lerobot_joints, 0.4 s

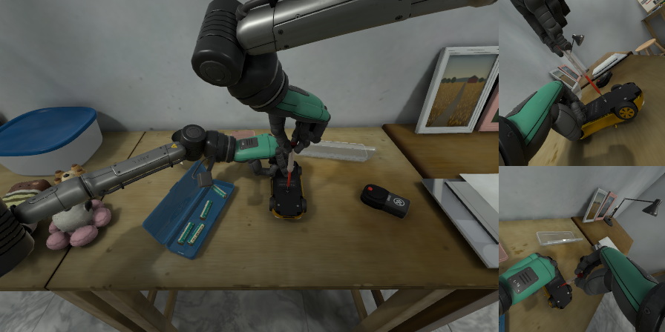R joints 142 9 -114 93 92 -101 132, 548 -39 177, 7 -6 -100, 52 -85 9, 1, tips 15 39 124, 24 57 126, 6 54 125, -10 43 56, -22 41 51. L joints 83 34 -76 79 -40 39 102, 607 -38 51, 11 -59 -80, -11 80 -60, 0, tips 21 -44 80, 17 -50 125, 6 -44 74, -10 -40 66, -22 -39 60. Torso joints 120. Base. Head 5 25. Camera 222 7 416, 74 7 -67, 8 -100 -2
{"right_j1.pos": 142.1, "right_j2.pos": 9.0, "right_j3.pos": -114.2, "right_j4.pos": 92.9, "right_j5.pos": 92.3, "right_j6.pos": -100.7, "right_j7.pos": 132.0, "right_grip.pos": 1, "right_thumb_x.pos": 15.3, "right_thumb_y.pos": 38.8, "right_thumb_z.pos": 124.1, "right_index_x.pos": 24.1, "right_index_y.pos": 56.9, "right_index_z.pos": 125.6, "right_middle_x.pos": 6.0, "right_middle_y.pos": 53.7, "right_middle_z.pos": 124.8, "right_ring_x.pos": -10.4, "right_ring_y.pos": 43.1, "right_ring_z.pos": 56.2, "right_little_x.pos": -21.9, "right_little_y.pos": 41.3, "right_little_z.pos": 51.5, "left_j1.pos": 82.7, "left_j2.pos": 34.5, "left_j3.pos": -76.0, "left_j4.pos": 78.9, "left_j5.pos": -40.4, "left_j6.pos": 39.4, "left_j7.pos": 102.4, "left_grip.pos": 0, "left_thumb_x.pos": 21.0, "left_thumb_y.pos": -44.4, "left_thumb_z.pos": 80.3, "left_index_x.pos": 16.8, "left_index_y.pos": -50.1, "left_index_z.pos": 125.1, "left_middle_x.pos": 5.8, "left_middle_y.pos": -43.6, "left_middle_z.pos": 74.1, "left_ring_x.pos": -9.9, "left_ring_y.pos": -40.1, "left_ring_z.pos": 66.1, "left_little_x.pos": -22.3, "left_little_y.pos": -39.0, "left_little_z.pos": 59.6, "t1.pos": 120.3, "forward.pos": 0.0, "left.pos": 0.0, "turn_left.pos": 0.0, "pan.pos": 4.6, "tilt.pos": 24.6}

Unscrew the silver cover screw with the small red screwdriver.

{"right_j1.pos": 140.2, "right_j2.pos": 5.6, "right_j3.pos": -115.0, "right_j4.pos": 84.0, "right_j5.pos": 95.0, "right_j6.pos": -102.6, "right_j7.pos": 125.0, "right_grip.pos": 0, "right_thumb_x.pos": 17.0, "right_thumb_y.pos": 47.9, "right_thumb_z.pos": 121.2, "right_index_x.pos": 21.9, "right_index_y.pos": 47.9, "right_index_z.pos": 122.5, "right_middle_x.pos": 6.2, "right_middle_y.pos": 52.6, "right_middle_z.pos": 123.9, "right_ring_x.pos": -10.6, "right_ring_y.pos": 43.3, "right_ring_z.pos": 56.0, "right_little_x.pos": -21.5, "right_little_y.pos": 41.3, "right_little_z.pos": 51.4, "left_j1.pos": 82.8, "left_j2.pos": 34.5, "left_j3.pos": -76.1, "left_j4.pos": 78.8, "left_j5.pos": -40.5, "left_j6.pos": 39.5, "left_j7.pos": 102.4, "left_grip.pos": 0, "left_thumb_x.pos": 20.6, "left_thumb_y.pos": -43.8, "left_thumb_z.pos": 80.5, "left_index_x.pos": 16.2, "left_index_y.pos": -53.1, "left_index_z.pos": 125.3, "left_middle_x.pos": 5.8, "left_middle_y.pos": -43.5, "left_middle_z.pos": 74.0, "left_ring_x.pos": -9.8, "left_ring_y.pos": -40.0, "left_ring_z.pos": 66.4, "left_little_x.pos": -22.2, "left_little_y.pos": -38.8, "left_little_z.pos": 60.1, "t1.pos": 119.4, "forward.pos": 0.0, "left.pos": 0.1, "turn_left.pos": 0.0, "pan.pos": 4.5, "tilt.pos": 24.6}
